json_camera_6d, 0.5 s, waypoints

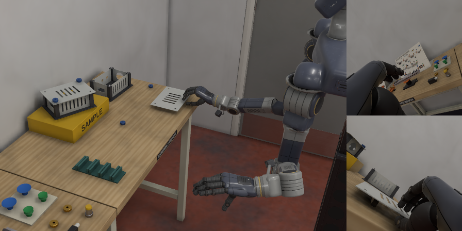R 64 -72 2209, -77 29 56, -50 -83 -26, 14, tips 15 32 125, 21 61 126, 4 61 125, -12 62 122, -28 64 109. L 113 243 1366, -67 61 43, 74 59 32, 96, tips 15 12 123, 21 -106 124, 4 -106 125, -13 -107 122, -28 -104 102. Base. Camera 2009, 4 -84 -54
{"right": {"position": [0.064, -0.072, 2.209], "rotation": [-0.387, 0.481, -0.787, -0.500, -0.826, -0.260], "gripper": 0.014, "thumb": [0.015, 0.032, 0.125], "index": [0.021, 0.061, 0.126], "middle": [0.004, 0.061, 0.125], "ring": [-0.012, 0.062, 0.122], "little": [-0.028, 0.064, 0.109]}, "left": {"position": [0.113, 0.243, 1.366], "rotation": [0.056, -0.535, 0.843, 0.741, 0.588, 0.324], "gripper": 0.096, "thumb": [0.015, 0.012, 0.123], "index": [0.021, -0.106, 0.124], "middle": [0.004, -0.106, 0.125], "ring": [-0.013, -0.107, 0.122], "little": [-0.028, -0.104, 0.102]}, "base": [0.000, 0.000, 0.000]}

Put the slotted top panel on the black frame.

{"right": {"position": [0.047, -0.073, 2.217], "rotation": [-0.387, 0.483, -0.785, -0.507, -0.823, -0.257], "gripper": 0.014, "thumb": [0.015, 0.032, 0.125], "index": [0.021, 0.062, 0.126], "middle": [0.004, 0.061, 0.125], "ring": [-0.012, 0.062, 0.122], "little": [-0.028, 0.064, 0.109]}, "left": {"position": [0.113, 0.243, 1.366], "rotation": [0.056, -0.536, 0.842, 0.741, 0.588, 0.325], "gripper": 0.096, "thumb": [0.015, 0.012, 0.123], "index": [0.021, -0.106, 0.124], "middle": [0.004, -0.106, 0.125], "ring": [-0.013, -0.107, 0.122], "little": [-0.028, -0.104, 0.102]}, "base": [0.000, 0.000, 0.000]}
